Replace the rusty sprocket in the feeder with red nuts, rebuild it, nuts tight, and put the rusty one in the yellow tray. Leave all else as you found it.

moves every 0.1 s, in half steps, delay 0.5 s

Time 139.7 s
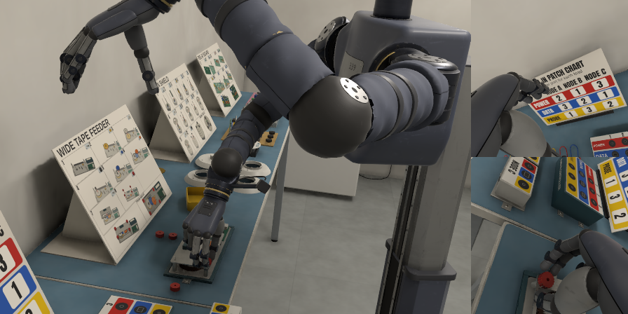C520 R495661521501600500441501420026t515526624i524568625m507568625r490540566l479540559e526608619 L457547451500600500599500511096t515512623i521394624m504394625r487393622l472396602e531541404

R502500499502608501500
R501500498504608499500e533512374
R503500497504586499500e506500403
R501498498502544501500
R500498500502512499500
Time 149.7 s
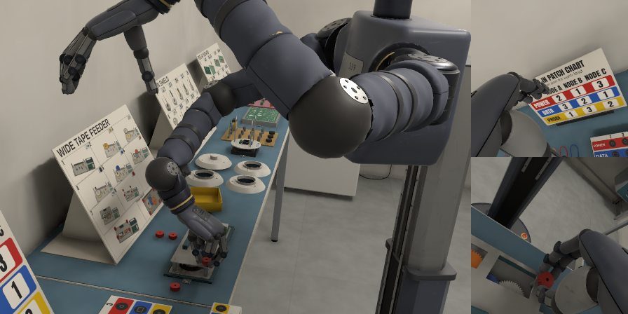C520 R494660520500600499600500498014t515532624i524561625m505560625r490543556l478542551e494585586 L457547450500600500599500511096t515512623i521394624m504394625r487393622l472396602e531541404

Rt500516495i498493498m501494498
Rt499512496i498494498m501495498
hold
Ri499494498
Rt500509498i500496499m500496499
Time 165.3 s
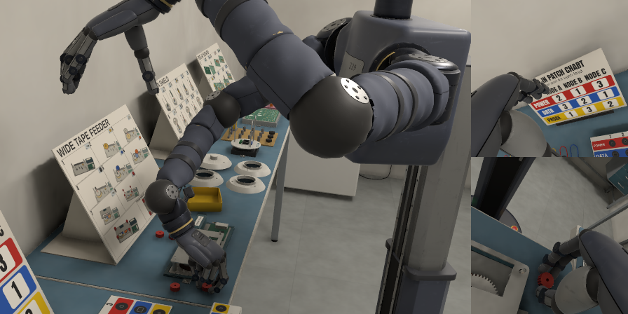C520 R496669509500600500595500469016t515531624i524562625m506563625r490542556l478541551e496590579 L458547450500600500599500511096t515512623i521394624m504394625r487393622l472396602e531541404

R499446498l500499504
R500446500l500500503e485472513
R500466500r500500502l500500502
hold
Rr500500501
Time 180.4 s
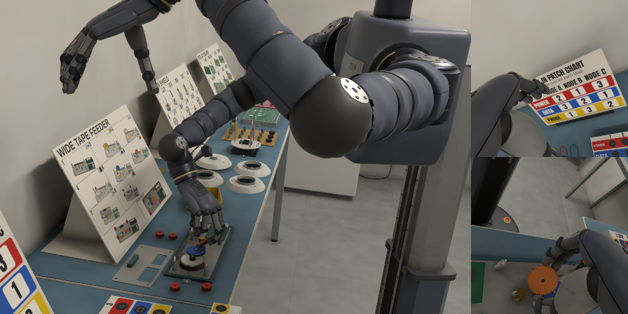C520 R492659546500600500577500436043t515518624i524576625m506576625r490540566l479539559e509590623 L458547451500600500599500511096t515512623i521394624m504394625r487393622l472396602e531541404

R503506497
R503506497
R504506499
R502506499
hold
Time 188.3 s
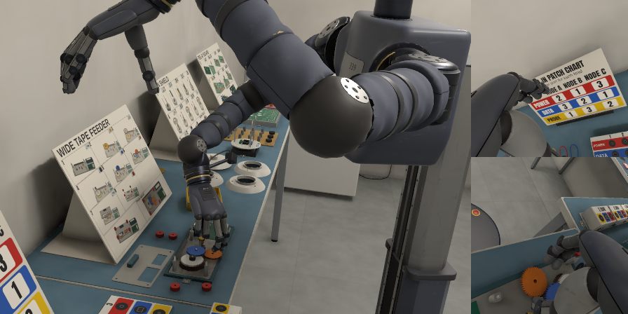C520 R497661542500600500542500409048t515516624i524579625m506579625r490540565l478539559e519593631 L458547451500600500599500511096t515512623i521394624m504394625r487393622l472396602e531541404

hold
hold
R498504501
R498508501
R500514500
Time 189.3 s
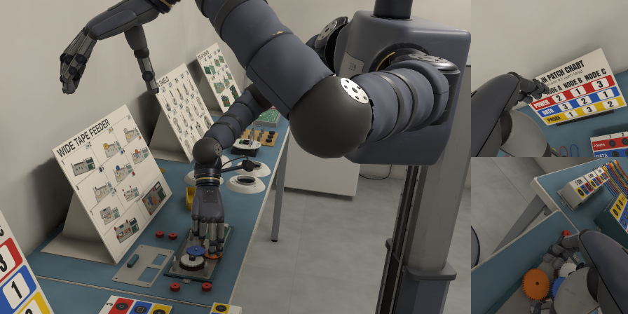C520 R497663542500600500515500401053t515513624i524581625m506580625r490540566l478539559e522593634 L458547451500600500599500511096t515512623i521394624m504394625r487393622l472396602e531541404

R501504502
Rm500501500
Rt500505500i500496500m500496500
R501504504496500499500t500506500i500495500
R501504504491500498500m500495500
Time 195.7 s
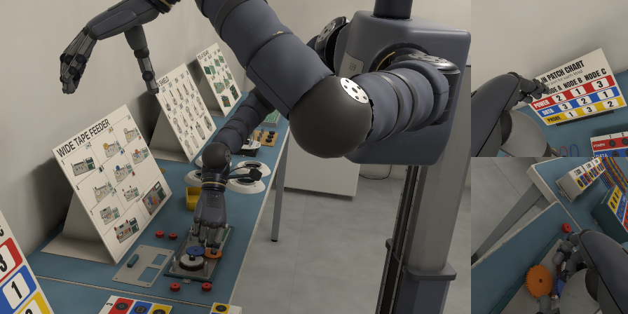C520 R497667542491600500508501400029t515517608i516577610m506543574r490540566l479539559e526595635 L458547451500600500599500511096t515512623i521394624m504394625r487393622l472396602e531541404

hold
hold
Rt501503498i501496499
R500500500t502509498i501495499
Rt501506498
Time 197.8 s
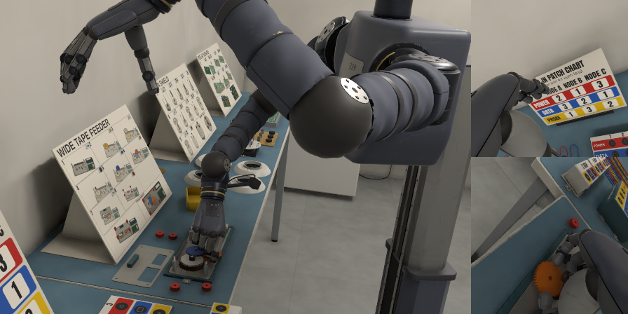C520 R497671542491600500508500400022t517521607i517573608m507543567r491540559l479540554e526597634 L458547450500600500599500511096t515512623i521394624m504394625r487393622l472396602e531541404

R506496500500492500500
R506496500500490500500m500501499r500501499l500500499
R507498502500488500500
hold
hold
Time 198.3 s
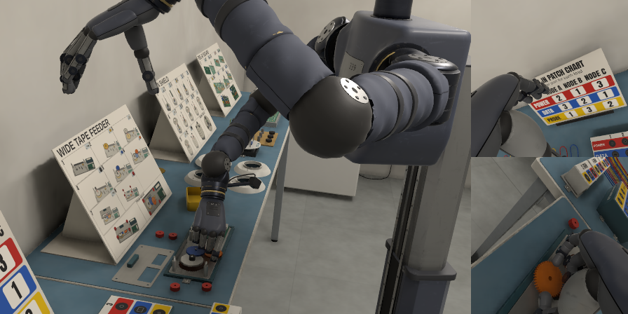C520 R497671542491600500509501400023t517521607i517573607m506544563r490541557l478542552e526596635 L458547451500600500599500511096t515512623i521394624m504394625r487393622l472396602e531541404

hold
R500492500
R500484500
R500482500
R500484500
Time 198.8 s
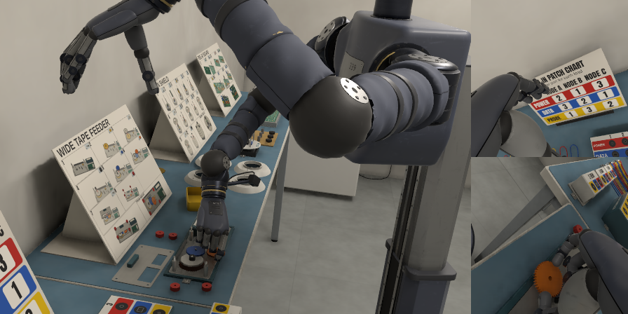C520 R499670542491600499516500401023t517521607i517573607m506545562r490542556l478542551e525595635 L458547450500600500599500511096t515512623i521394624m504394625r487393622l472396602e531541404

R500484500
R500480500500504500500
R500470500500514500500
R502464506500524500500
R506468529500530500500
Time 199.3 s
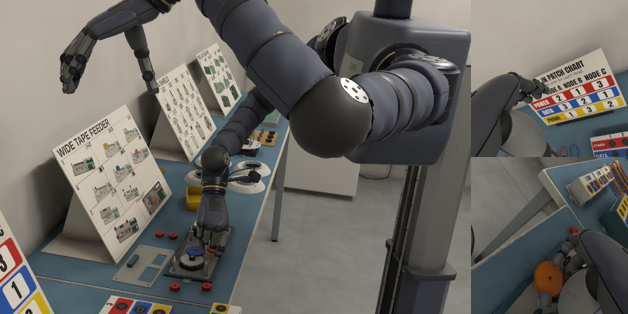C520 R499667542491600499516501401023t517521607i517573607m506545562r490542556l478542551e525594636 L458547451500600500599500511096t515512623i521394624m504394625r487393622l472396602e531541404

R508476552498534501500
R509490562498534501500
R508502556500530500500
R504514536500522500500
R502520516500514500500
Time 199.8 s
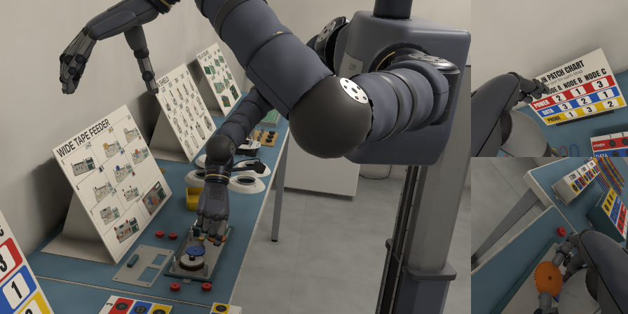C520 R499659545491600501500501400023t517521607i517573607m506545562r490542556l478542551e529592641 L457547450500600500599500511096t515512623i521394624m504394625r487393622l472396602e531541404

R499514504500508500500
R500504500
hold
hold
R500504500
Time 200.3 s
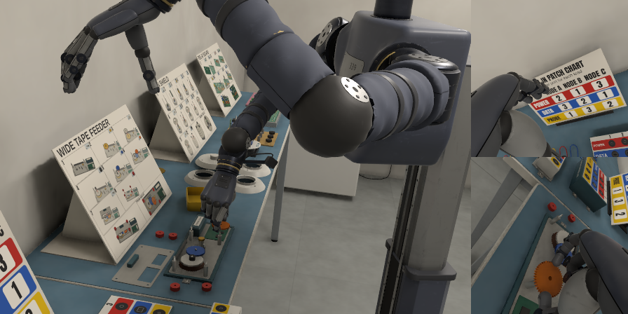C520 R501660557491600502475500403023t517521607i517573607m506545562r490542556l478542551e539587649 L458547451500600500599500511096t515512623i521394624m504394625r487393622l472396602e531541404

R500506500
R500510500
R500514500
R500516500
R500514500
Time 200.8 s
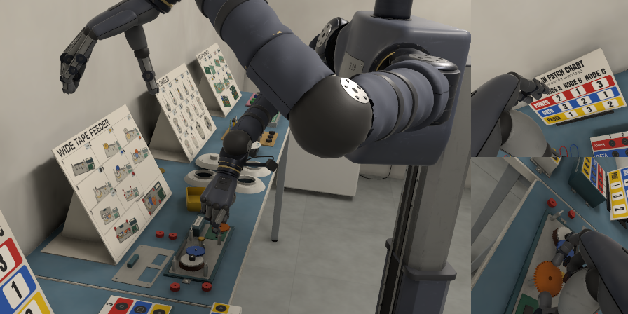C520 R500661557491600502474500403023t517521607i517573607m506545562r490542556l478542551e539588649 L458547451500600500599500511096t515512623i521394624m504394625r487393622l472396602e531541404

R500508500
R500502500
hold
hold
Rt500503499i500498499
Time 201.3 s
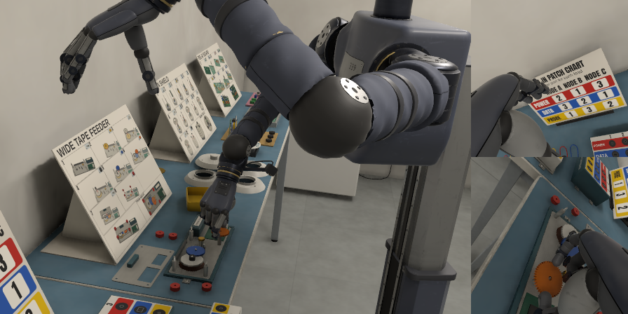C520 R500665557491600502474500403023t517521607i517573607m506545562r490542556l478542551e540589648 L458547451500600500599500511096t515512623i521394624m504394625r487393622l472396602e531541404

Rt500500501i500499500
Rt500498500i500501500
Rt498497500i499503500
Rt499496500i499504500
Rt499495501i499505501m500499503r500499502l500499501
Rt500497501m500499506r500497503l501497503
Rm500500507r500499506l501498505
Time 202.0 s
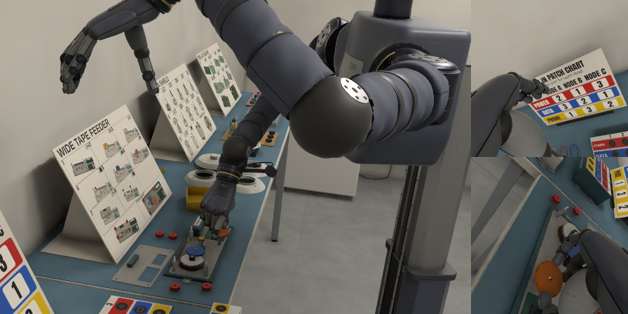C520 R500665557491600502474500403025t517520607i516573607m506545562r490542556l478542551e540589648 L458547451500600500599500511096t515512623i521394624m504394625r487393622l472396602e531541404

Rm500500506r500499504
Rm500500506r500500503l500500502
R500496500r500500502l500500502
R500490500r500500502
R500488500m500500501r500500502
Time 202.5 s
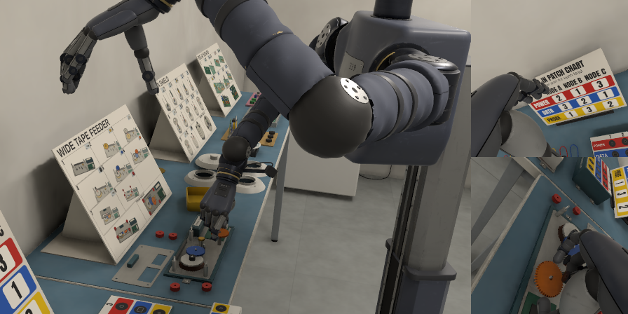C520 R500665557491600502474500403032t515515608i516579608m506544568r490540559l479539554e540589648 L458547451500600500599500511096t515512623i521394624m504394625r487393622l472396602e531541404

R500488500r500500502l501500502
R500482500501500498500r500500502
R498472501500500492500r500500502
R498468501497500490500l500500501
R498466501497500488500
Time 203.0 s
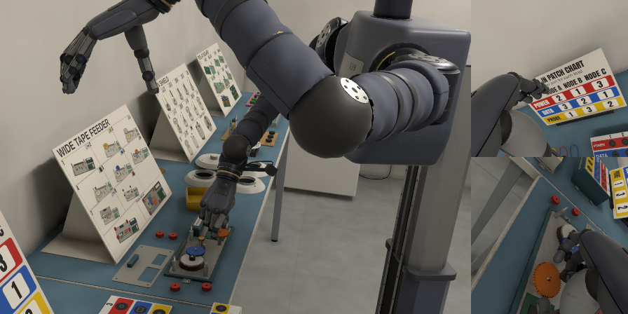C520 R500664557491600502474500403032t515515608i516579608m506544574r490540564l478539557e540589648 L458547451500600500599500511096t515512623i521394624m504394625r487393622l472396602e531541404

R500474500497500490500e487480506
R501488502
hold
hold
hold
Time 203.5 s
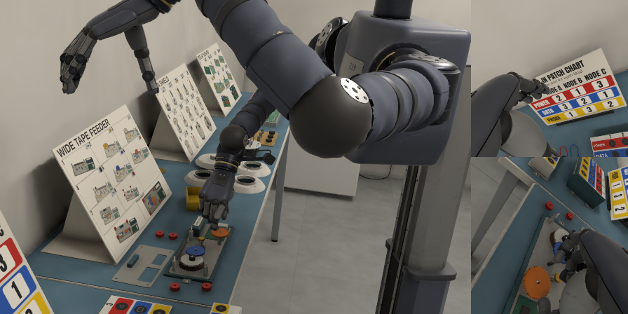C520 R500656557498600501474500403032t515515608i516579608m506544574r490540566l479539559e537585650 L458547451500600500599500511096t515512623i521394624m504394625r487393622l472396602e531541404

Rt500500501i500501502m500500501
Rt501496508i501506510m499500512
Rt502487514i502516515m498512534
Rt500479514i506522513m499541547
Rt498478508i506515507m500555539
Rt501485502i506506502m502550518
Rt499493499i503503499m502529502
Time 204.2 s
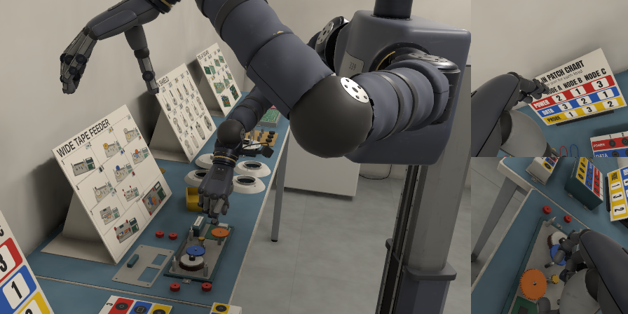C520 R500655557500600500474500403034t516514610i516581612m506543577r490540566l479539559e536583650 L458547451500600500599500511096t515512623i521394624m504394625r487393622l472396602e531541404

Rm501512499
hold
hold
R495500491500530500500t500508501i500488501m500491500
R488500480500560500500t500512501i500484501m500488499
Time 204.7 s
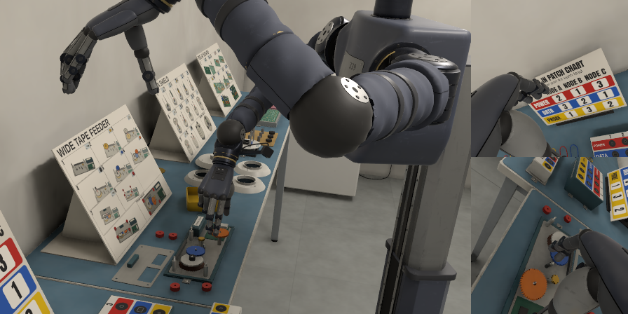C520 R500655557500600500474500403096t517488623i523603625m506602626r490540566l479539559e536583650 L458547451500600500599500511096t515512623i521394624m504394625r487393622l472396602e531541404

R481498470500580500500t500514501i500486501m500489500
R473498462501592502500t500513500i500488500m500488500
R464498454501600502500t500513500i500489500m500487500
R460500447501604502500t500511500i500496500m500488500
R462504448501602502500t500506500i500496500m500495500
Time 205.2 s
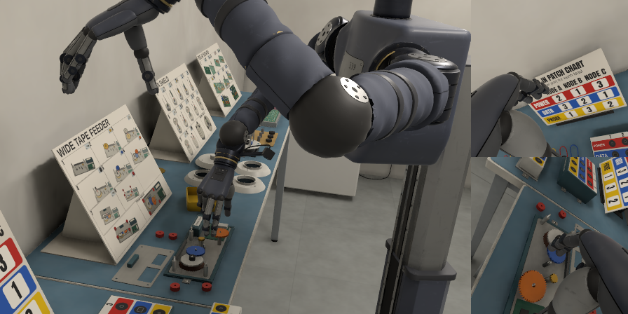C520 R499655555501600500454500411088t515495624i523595625m506599625r490540566l479539559e539588649 L457547451500600500599500511096t515512623i521394624m504394625r487393622l472396602e531541404

R468510455502596501500t500499500i501500500e516582350
R481520470502586499500t500504500i500496500m500498500r500500499e513554371
R492524486500572500500t500502500i500498500m500497500r499500500e516534402
R499518496502542501500t500507500i500496500m500496500r500500499
R500506500502514501500t499500500i500499500m500499500r500500501
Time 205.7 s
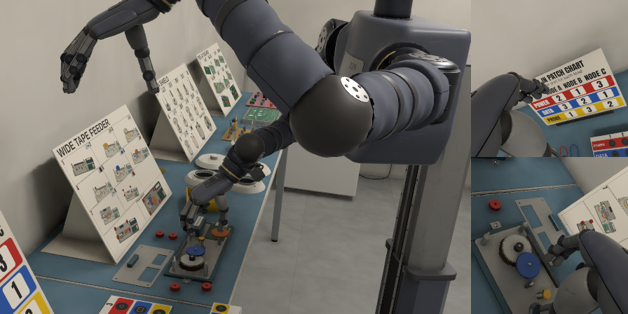C520 R490655543500600499401500483056t515512624i523583625m506582625r490540566l479539559e549617620 L458547451500600500599500511096t515512623i521394624m504394625r487393622l472396602e531541404

Rt500499500i500501500
hold
Ri500501500
R499502498
R498508499
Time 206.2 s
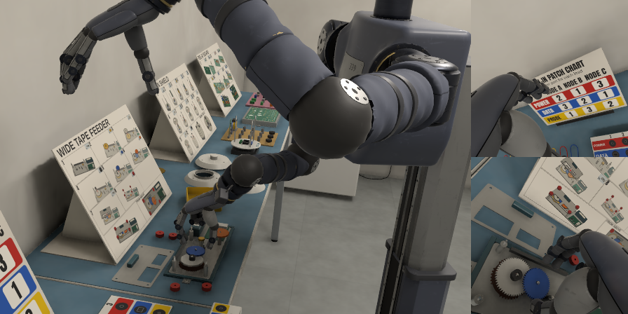C520 R488659539500600500406500534048t515516624i524578625m506579625r490540566l479539559e552625599 L458547450500600500599500511096t515512623i521394624m504394625r487393622l472396602e530541404

R498514501
R500520500
R501524502
R500522500
R500514500
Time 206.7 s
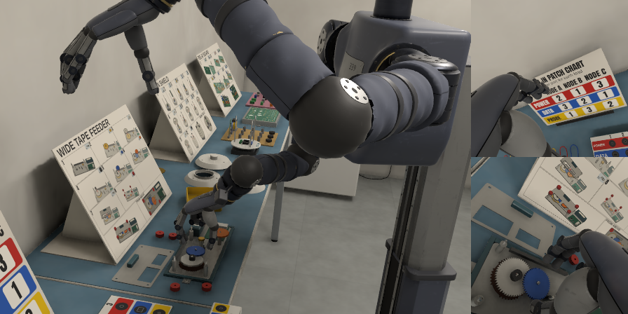C520 R487661539500600500406500534051t515514624i524580625m506580625r490540566l479539559e552625599 L458547450500600500599500511096t515512623i521394624m504394625r487393622l472396602e530541404

hold
hold
hold
R502498499t500505500i500495500m500495500
R502496499
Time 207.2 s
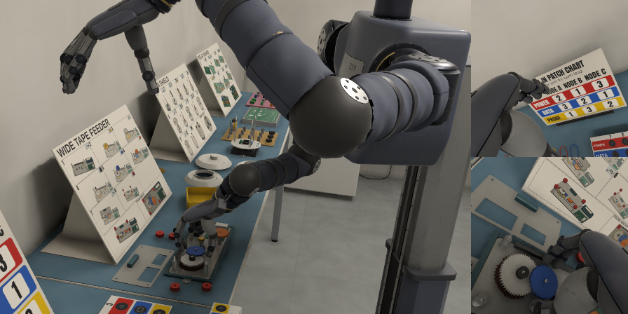C520 R487666539500600500406500534051t515514624i524580625m506580625r490540566l479539559e553625599 L458547450500600500599500511096t515512623i521394624m504394625r487393622l472396602e530541404

Rt500505500i500495500m500495500
Rt500504500i500495500m500495500
Rt500504500i500496500m500496500
Rt500504500i500497500m500497500
Rt500504499m500499499r500500499
Rt500509498i500496499m500496498r500500497l500501498
Rt501514497i499493498m500494498l501500497
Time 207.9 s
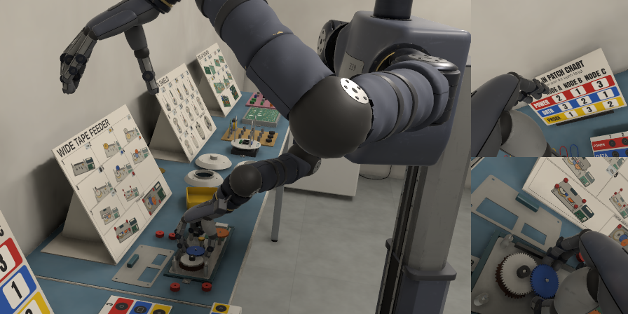C520 R487665539500600500406500534041t515518624i524575625m506575625r490540566l479539559e554625599 L458547450500600500599500511096t515512623i521394624m504394625r487393622l472396602e530541404

R500498500r500500497l501500497
R500492500t501514498i499492499m500493499r500500497l501501498
R500484500r500500497l501500498
R500480500r500500497l500500498
R501476502500498500500r500500497l500500498
